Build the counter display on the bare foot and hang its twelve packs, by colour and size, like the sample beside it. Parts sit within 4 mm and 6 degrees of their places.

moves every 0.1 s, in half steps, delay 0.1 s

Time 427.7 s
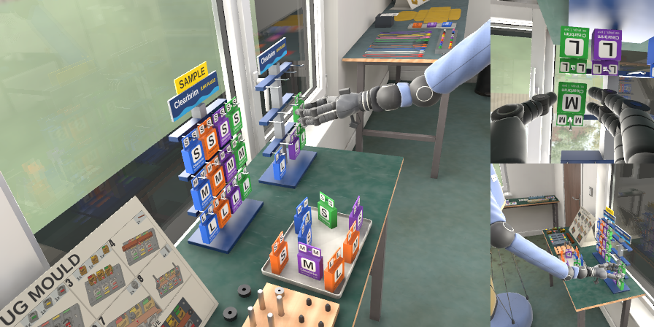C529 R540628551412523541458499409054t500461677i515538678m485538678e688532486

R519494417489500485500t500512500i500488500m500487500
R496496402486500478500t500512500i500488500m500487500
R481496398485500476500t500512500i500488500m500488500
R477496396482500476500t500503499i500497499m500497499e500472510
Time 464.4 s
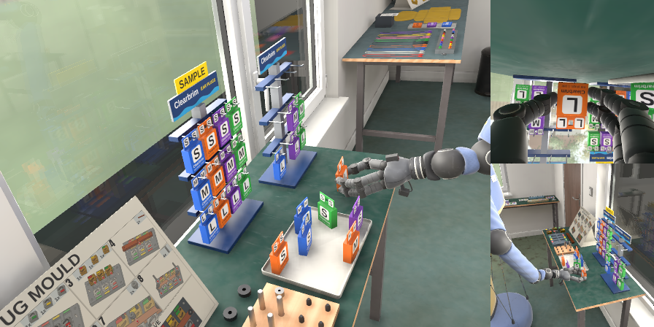C529 R556657493414532538460501409049t500464676i515536678m485535678e690541483

R434474582489494471500
R435476581488496474500e462444530
R444478570491496477500e456456524
R457480553493496480500
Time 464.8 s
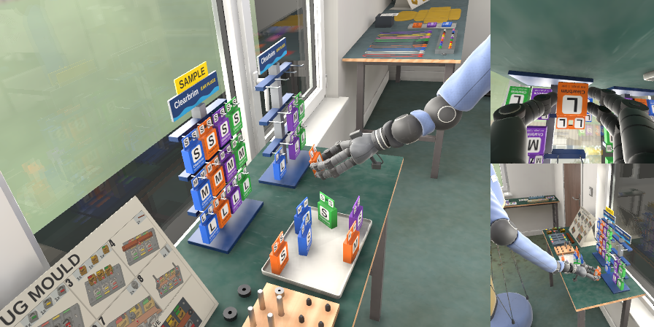C529 R541653511420551533463501407049t500464676i515536678m485535678e684528489

R478486528
hold
R502498496499500498500
hold
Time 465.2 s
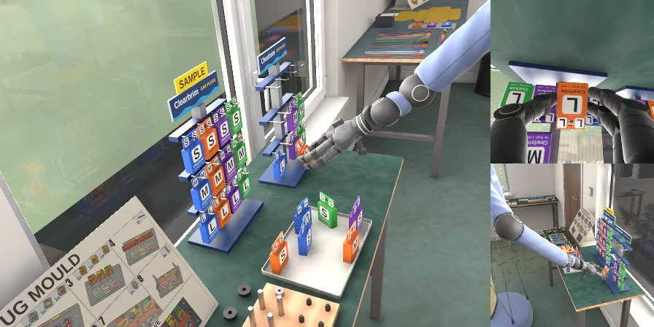C529 R535651519424558530464501407049t500464676i515536678m485535678e680524492

hold
hold
hold
R500496497
